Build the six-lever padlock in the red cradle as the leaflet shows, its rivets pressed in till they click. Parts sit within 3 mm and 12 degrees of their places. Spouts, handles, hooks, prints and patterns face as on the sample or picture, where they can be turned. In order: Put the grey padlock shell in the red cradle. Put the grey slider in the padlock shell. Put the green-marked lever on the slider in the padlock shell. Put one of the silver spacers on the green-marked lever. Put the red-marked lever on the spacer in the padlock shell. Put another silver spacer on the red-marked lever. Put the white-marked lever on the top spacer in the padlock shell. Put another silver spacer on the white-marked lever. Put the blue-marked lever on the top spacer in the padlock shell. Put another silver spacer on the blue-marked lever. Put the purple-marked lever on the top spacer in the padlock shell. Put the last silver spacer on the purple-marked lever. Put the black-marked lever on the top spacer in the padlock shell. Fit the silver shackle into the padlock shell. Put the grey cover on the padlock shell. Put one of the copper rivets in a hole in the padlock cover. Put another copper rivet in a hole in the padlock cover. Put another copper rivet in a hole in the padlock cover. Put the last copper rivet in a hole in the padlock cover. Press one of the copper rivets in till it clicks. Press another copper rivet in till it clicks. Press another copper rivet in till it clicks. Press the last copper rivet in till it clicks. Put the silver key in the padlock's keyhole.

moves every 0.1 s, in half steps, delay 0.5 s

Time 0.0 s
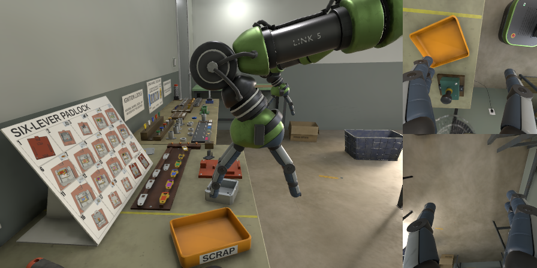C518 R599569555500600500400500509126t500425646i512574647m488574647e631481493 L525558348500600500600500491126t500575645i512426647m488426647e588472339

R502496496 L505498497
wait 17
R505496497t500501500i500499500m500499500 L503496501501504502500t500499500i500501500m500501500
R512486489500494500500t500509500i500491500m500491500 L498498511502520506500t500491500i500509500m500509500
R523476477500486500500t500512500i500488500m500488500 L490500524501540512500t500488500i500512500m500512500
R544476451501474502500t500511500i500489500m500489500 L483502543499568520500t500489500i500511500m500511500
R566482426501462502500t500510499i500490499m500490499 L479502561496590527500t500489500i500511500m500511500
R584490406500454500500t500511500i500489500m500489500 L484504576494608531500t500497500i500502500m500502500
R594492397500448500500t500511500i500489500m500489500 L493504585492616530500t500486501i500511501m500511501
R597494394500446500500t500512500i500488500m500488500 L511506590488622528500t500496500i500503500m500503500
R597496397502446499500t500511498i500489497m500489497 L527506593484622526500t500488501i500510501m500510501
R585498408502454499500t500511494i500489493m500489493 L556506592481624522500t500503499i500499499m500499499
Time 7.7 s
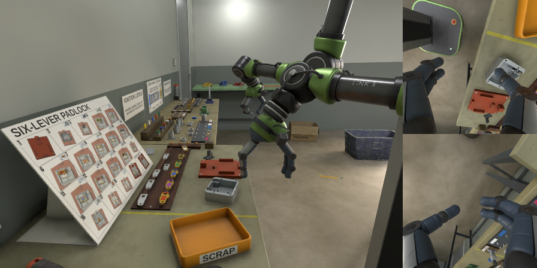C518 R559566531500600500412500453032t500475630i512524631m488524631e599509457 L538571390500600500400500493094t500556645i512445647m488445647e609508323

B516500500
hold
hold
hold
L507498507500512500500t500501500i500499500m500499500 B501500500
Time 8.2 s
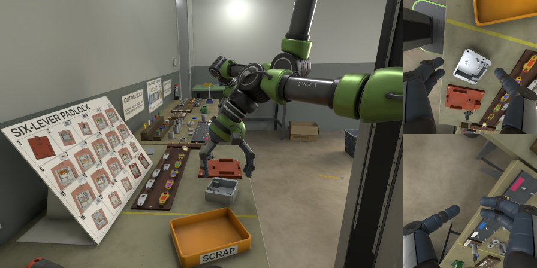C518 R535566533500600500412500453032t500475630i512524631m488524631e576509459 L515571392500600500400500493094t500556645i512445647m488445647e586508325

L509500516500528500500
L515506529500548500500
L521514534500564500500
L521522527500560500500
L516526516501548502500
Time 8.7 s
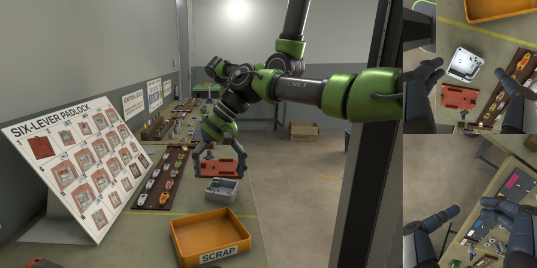C518 R531566533500600500412500453032t500475630i512524631m488524631e572509459 L512571392500600500400500493094t500556645i512445647m488445647e583508326

L511522505503528501500
hold
hold
hold
L502500499500500500500
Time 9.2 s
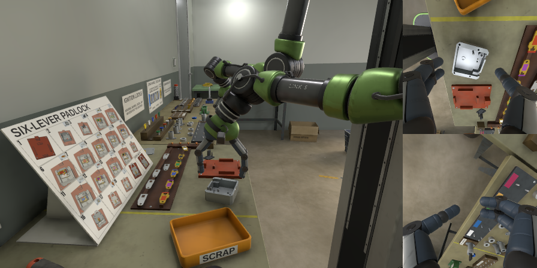C518 R530566534500600500412500453032t500475630i512524631m488524631e571509459 L514572397500600499402500522095t500557645i512444647m488444647e582508325

L502498499
hold
L502500499
L500512500
L496526501
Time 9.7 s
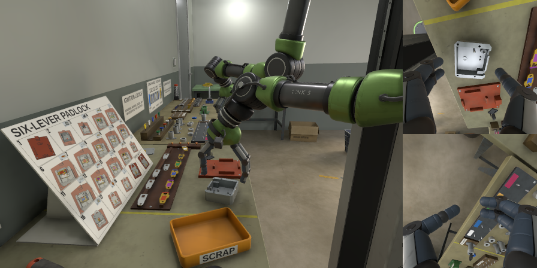C518 R531566534500600500412500453032t500475630i512524631m488524631e571509459 L515575398500600500406500534095t500557645i512444647m488444647e583508324

L496538501
L497542499
L500538500
L502530499
L502522499
L503516498
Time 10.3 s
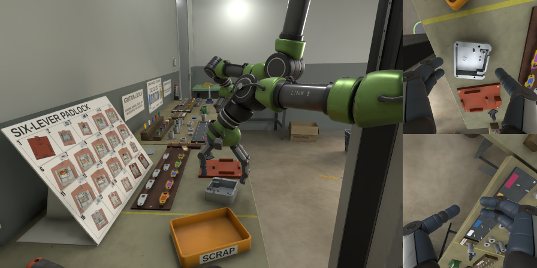C518 R531566534500600500412500453032t500475630i512524631m488524631e571509459 L514577398500600500406500534095t500557645i512444647m488444647e583508324

hold
hold
hold
hold
Lt500495500i500505500m500505500
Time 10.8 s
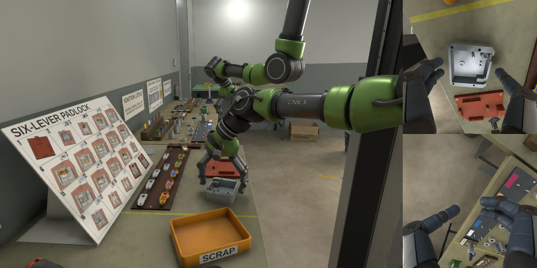C518 R531566534500600500412500453032t500475630i512524631m488524631e571509459 L514584398500600500406500534095t500557645i512444647m488444647e582508326

hold
Lt500495500i500505500m500505500
Lt500495500i500505500m500505500
Lt500495500i500505500m500505500
Lt500495500i500505500m500505500
Lt500495499i500505499m500505499
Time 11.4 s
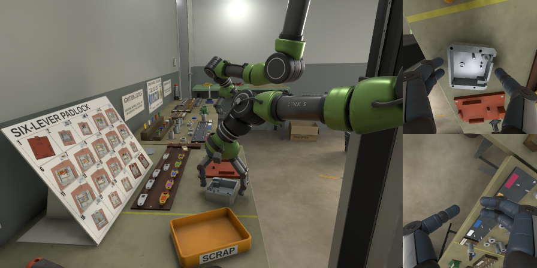C518 R531566534500600500412500453032t500475630i512524631m488524631e571509459 L514585398500600500406500534091t500555645i512446647m488446647e582508326

Lt500495497i500505498m500505498
Lt500500501i500505496m500505496
Lt500495501i500505500m500505500
Lt500488500i500509500m500509500
Lt500480498i500512500m500512500
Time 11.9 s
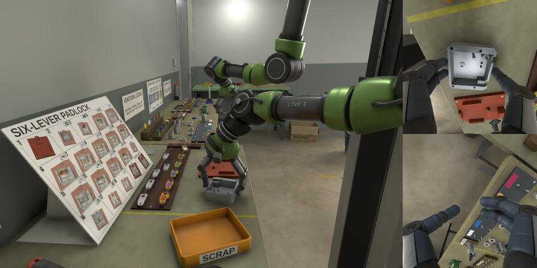C518 R531566534500600500412500453032t500475630i512524631m488524631e571509459 L514585398500600500406500534076t500547645i512454646m488454646e582508326

L502496499t500480497i500514499m500514499
L502490499
L502480499t500481498
L502468499i500515498m500515498
L502464499
hold
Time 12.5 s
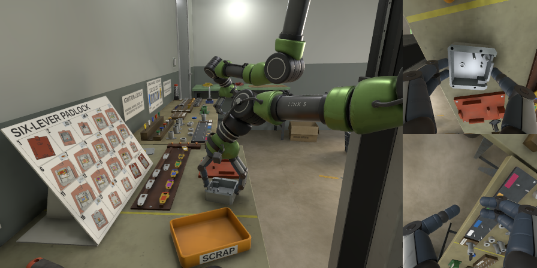C518 R531566534500600500412500453032t500475630i512524631m488524631e571509459 L514585398500600500406500534072t500545645i512456645m488456645e582508326

L502482499
hold
hold
hold
hold
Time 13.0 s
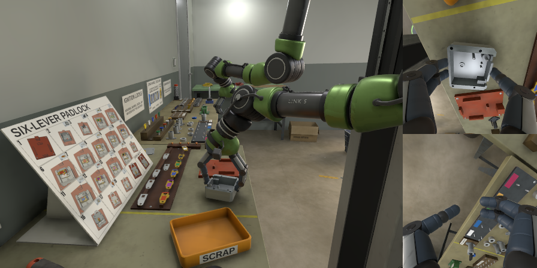C518 R531566534500600500412500453032t500475630i512524631m488524631e571509459 L514581398500600500406500534072t500545645i512456645m488456645e582508325

L502474503500498500500
L505454514499496498500
L510446549497488499500
L516456591496482498500
L522472623495476496500
L524484641494474495500
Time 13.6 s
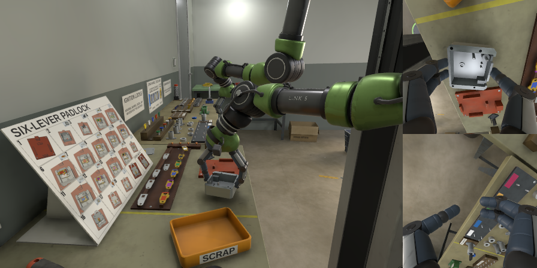C518 R531566534500600500412500453032t500475630i512524631m488524631e571509459 L514580398500600500406500534072t500545645i512456645m488456645e583508325

L528492646494474495500
L527500642495474496500
L523512615495478496500
L517522581498484497500
L509520542499490498500
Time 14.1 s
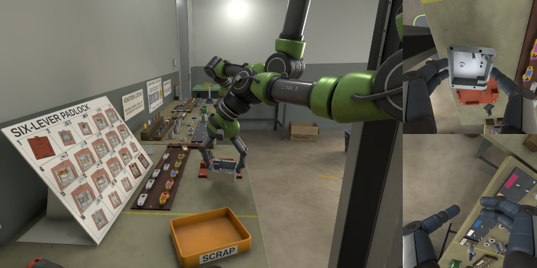C518 R531566533500600500412500453032t500475630i512524631m488524631e571509459 L516573409501600498404502526072t500545645i512456645m488456645e576509332

hold
L502502503
hold
hold
hold
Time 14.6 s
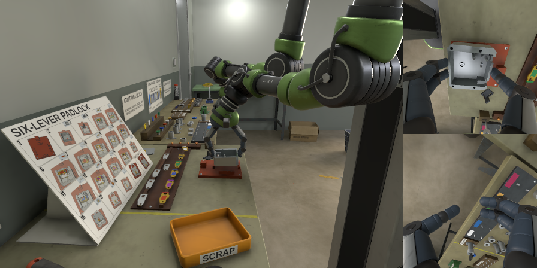C518 R531566534500600500412500453032t500475630i512524631m488524631e571509459 L520575434505600494401505510072t500545645i512456645m488456645e565508355

L502508503
L503518505
L503522505
L502518503
L499508503
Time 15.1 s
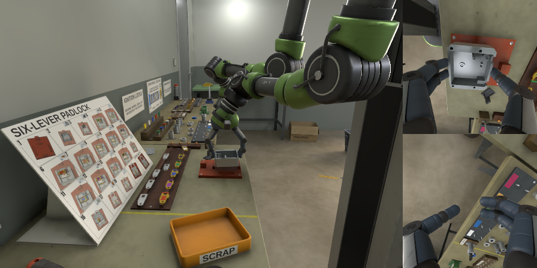C518 R531566534500600500412500453032t500475630i512524631m488524631e571509459 L520576437505600495400506508072t500545645i512456645m488456645e565508358

L498502504
L499502503505500504500
L502504499510500508500
L505508497511500509500
L505508497
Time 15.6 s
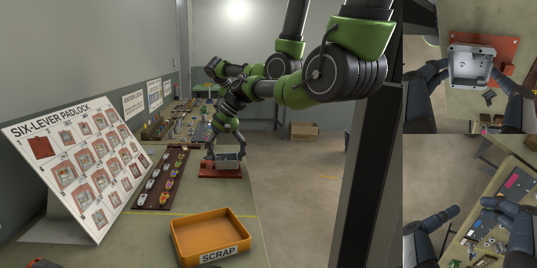C518 R531566534500600500412500453032t500475630i512524631m488524631e571509459 L521580438505600495400506508072t500545645i512456645m488456645e564507359

L503506498505500504500
hold
hold
hold
L503502501t500486498i500511499m500511499
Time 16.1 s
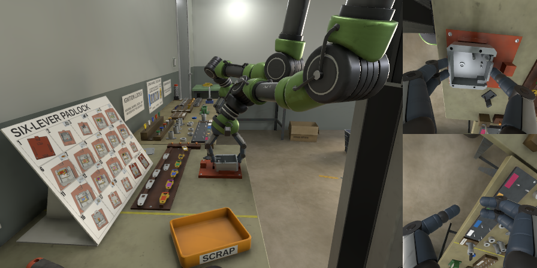C518 R531566534500600500412500453032t500475630i512524631m488524631e571509459 L520582438503600498400503508072t500545645i512456645m488456645e565508358

Lt500495500i500504500m500504500
Lt500501500i500499501m500499501
Lt500502501i500498502m500498502
Lt500503501i500497502m500497502
Lt500504501i500496501m500496501
Lt500504500i500496500m500496500
Lt500502500
Li500499500m500499500
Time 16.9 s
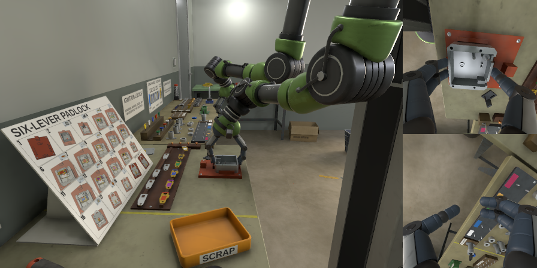C518 R531566534500600500412500453032t500475630i512524631m488524631e571509459 L521582438501600500400501508074t500546645i512455645m488455645e565508357

hold
L501496497
L501488497
L501476497
L501464497
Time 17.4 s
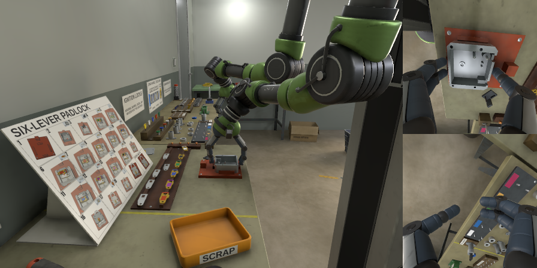C518 R531566534500600500412500453032t500475630i512524631m488524631e571509459 L521583438501600500400501508083t500551646i512450647m488450647e565508357

L502456499
L503464498
hold
hold
hold
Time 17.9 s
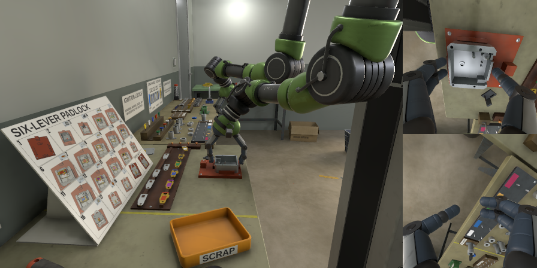C518 R531566534500600500412500453032t500475630i512524631m488524631e571509459 L521581438501600500400501508084t500551646i512450647m488450647e566508356

hold
L490498521500508500500t500496500i500504500m500504500
L481498547501516502500t500488492i500512492m500512492
L466498584501530502500m500512491
L456500613501538502500t500487485i500513485m500513485
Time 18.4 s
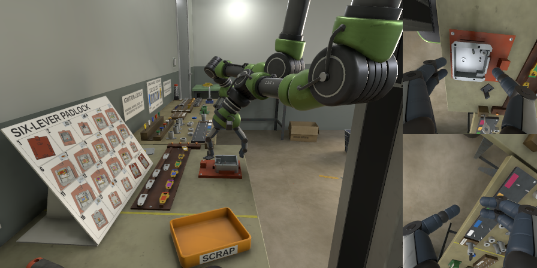C518 R531566534500600500412500453032t500475630i512524631m488524631e571509459 L521576438501600500400501508084t500551646i512450647m488450647e566508355

L449502630501544502500t500488489i500511489m500511489
L448508633501546502500t500489492i500511492m500511493
L460522605501540502500t500489497i500510498m500511498
L473536570501530502500t500498498i500502499m500502499
L487534533503518501500t500495498i500504499m500504499
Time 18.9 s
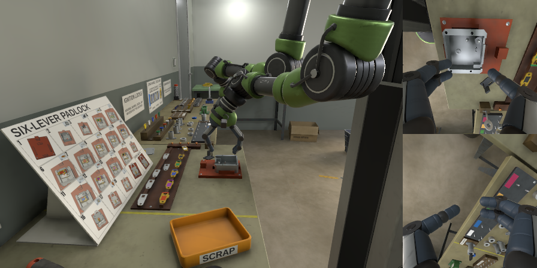C518 R531566534500600500412500453032t500475630i512524631m488524631e571509459 L517576446501600500402501518061t500540639i512462640m488462640e564507360

Lt500499500i500501500m500501500
Lt500494499i500504499m500505499
Lt500498501i500503500m500502500
L502500499500500500500t500498499m500502499
Lt500494498i500505499m500505499
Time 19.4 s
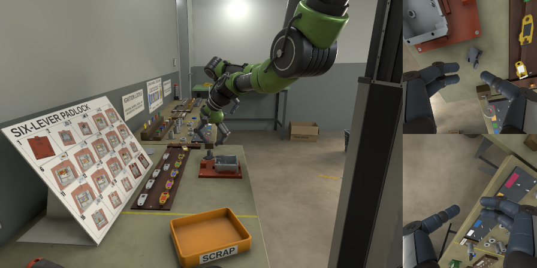C518 R531566534500600500412500453032t500475630i512524631m488524631e571509459 L509580467500600499410500543035t500527629i512475631m488475631e555498382

L502498499t500500501i500500501m500500501
L503500498
L501508494500504500500m500498501
L500518493500508500500i500499500
L500524493
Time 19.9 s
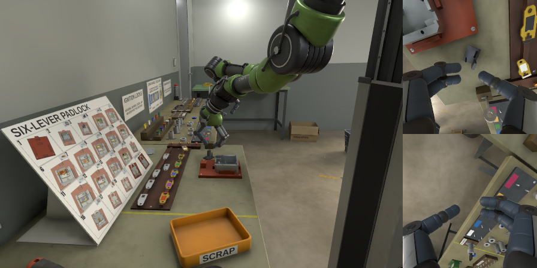C518 R531566534500600500412500453032t500475630i512524631m488524631e571509459 L508582468500600500411500545027t500522628i512478630m488478630e554497384

L499524496
L501520497
L501514497
L502508499
hold
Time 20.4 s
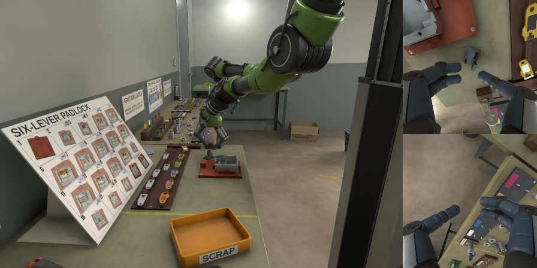C518 R531566534500600500412500453032t500475630i512524631m488524631e571509459 L508584468500600500412500547027t500522630i512478631m488479631e554496385

L502500499
hold
hold
Lt500495500i500505500m500505500
hold
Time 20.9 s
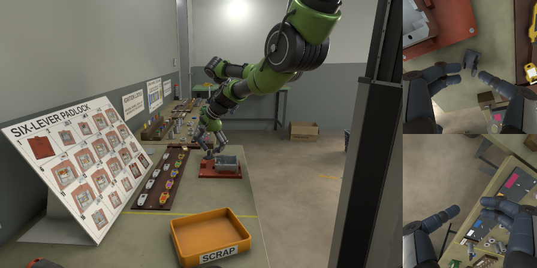C518 R531566534500600500412500453032t500475630i512524631m488524631e571509459 L508587468500600500412500548027t500522630i512478631m488479631e553495386

Lt500495500i500505500m500505500
Lt500495500i500505500m500505500
Lt500495500i500505500m500505500
Lt500499499i500501499m500501499
Lt500498498i500502498m500501499
Lt500498498
L502496499t500495498i500505498m500503499
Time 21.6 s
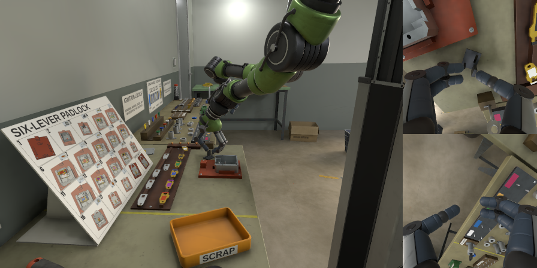C518 R531566534500600500412500453032t500475630i512524631m488524631e571509459 L508587468500600500412500548018t500518630i512483631m488483631e553495386

L502490499t500495498
L502482499i500506498m500503499
L501474497t500495497i500507497m500502499
L502474496t500494497i500508496m500502499
L502480496m500502499
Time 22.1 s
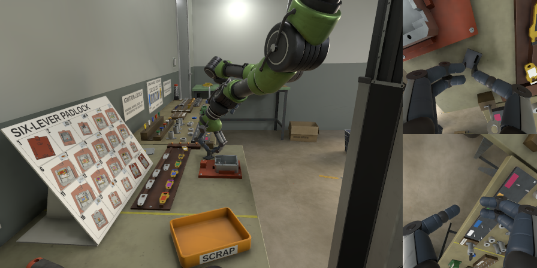C518 R531566534500600500412500453032t500475630i512524631m488524631e571509459 L508587468500600500412500548013t500515629i512484630m488486630e553495386

hold
hold
hold
hold
L501474497500496500500
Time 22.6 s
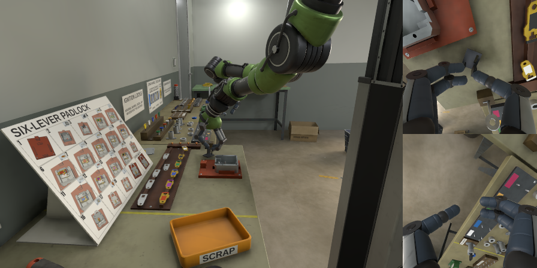C518 R531566534500600500412500453032t500475630i512524631m488524631e571509459 L508584468500600500412500548011t500514629i512483631m488489629e553496385

L503452491500486500500
L513438459500462500500
L529442422500436500500
L540462385498416501500
L545480372498408501500
L537502385498418501500
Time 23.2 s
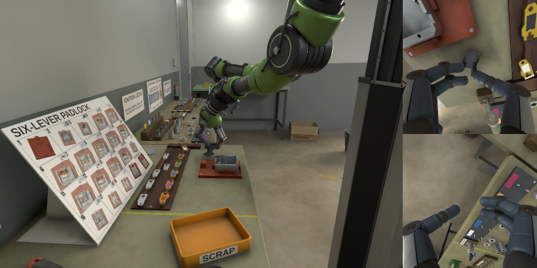C518 R531566534500600500412500453032t500475630i512524631m488524631e571509459 L508583468500600500412500548010t500514629i512483631m488491628e554497384

L529516412498434501500
L517518447498458501500
hold
hold
hold
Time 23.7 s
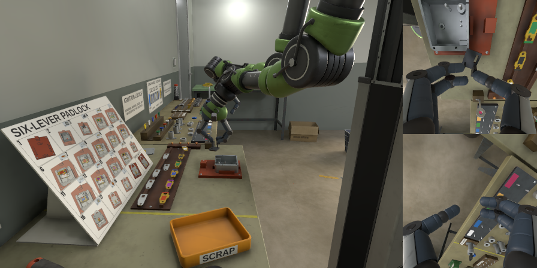C518 R531566534500600500412500453032t500475630i512524631m488524631e571509459 L513574454500600500401500510010t500514629i512483631m488491628e560503372

hold
hold
L502510496
L503520498
L503530498
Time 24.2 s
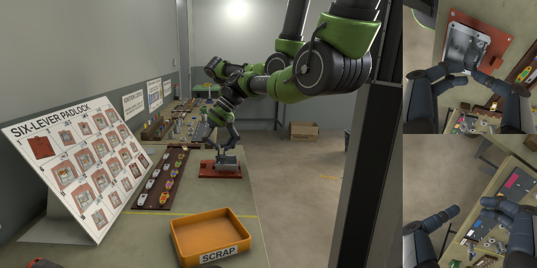C518 R531566534500600500412500453032t500475630i512524631m488524631e571509459 L516576443500600500402500481010t500514629i512483631m488491628e562505366

L502530499t500495498i500509496
L502526499
L502518499
L502514499
L502510496
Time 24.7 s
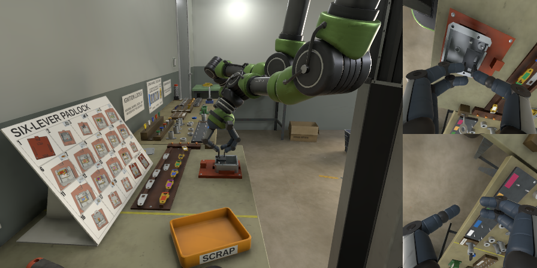C518 R531566534500600500412500453032t500475630i512524631m488524631e571509459 L516578443500600499402500480010t500514629i512483631m488491628e562505366

L502506496
L502502496502500499500
hold
L502500499
hold
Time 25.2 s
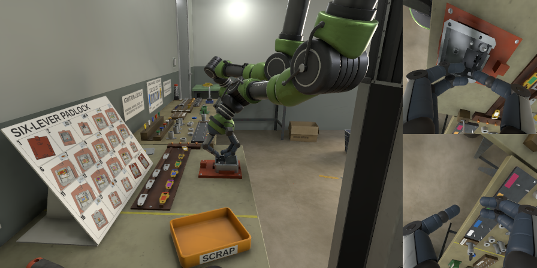C518 R531566534500600500412500453032t500475630i512524631m488524631e571509459 L516583443500600499402500481010t500514629i512483631m488491628e562505367

hold
Lt500495498i500507497
Lt500498499i500502499
Lt500501500i500499500m500499500
Lt500503500i500498500m500498500
Lt500504500i500496500m500496500
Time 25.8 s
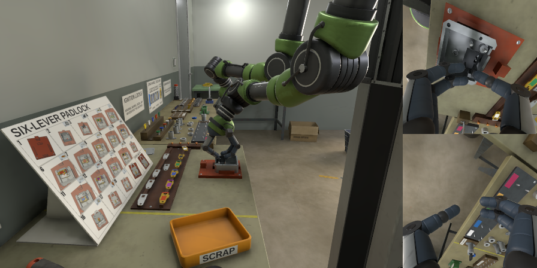C518 R531566534500600500412500453032t500475630i512524631m488524631e571509459 L516583443500600500402500481010t500514629i512483631m488491628e561505367

Lt500505500i500495500m500495500
Lt500507500i500497499m500492501
Lt500507501m500493502
Lt500507501i500500499m500494502
hold
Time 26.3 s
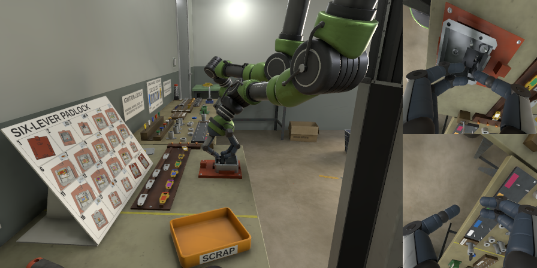C518 R531566534500600500412500453032t500475630i512524631m488524631e571509459 L516583443500600500402500481011t500515629i512483631m488490628e561505367

hold
Lt500502501
hold
hold
L501488497
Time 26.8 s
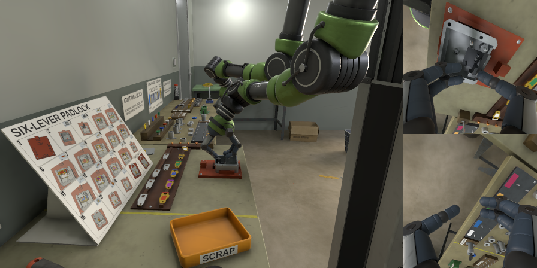C518 R531566534500600500412500453032t500475630i512524631m488524631e571509459 L516583443500600500402500481024t500522629i512479631m488482630e561505367

L498478497500502500500t500498500i500502500m500502500
L477474499500506500500t500495498i500504499m500504499
L451478500500510500500t500492496i500505498m500505498
L419486502500516500500t500498500i500501500m500500501
L397492503500520500500t500500501i500501500m500500501
L383496503501524502500t500499500i500502500m500501500
L377498505501526502500t500500501i500499501m500499500
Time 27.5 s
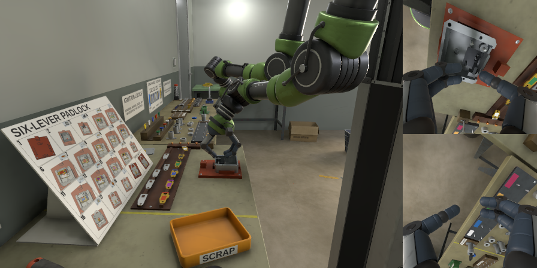C518 R531566534500600500412500453032t500475630i512524631m488524631e571509459 L516582443500600500402500481027t500524629i512479630m488480630e562505367

L376500503501526502500t500500501
L383502503501524502500
L408512500501520502500
L438522499501514502500
L467520498
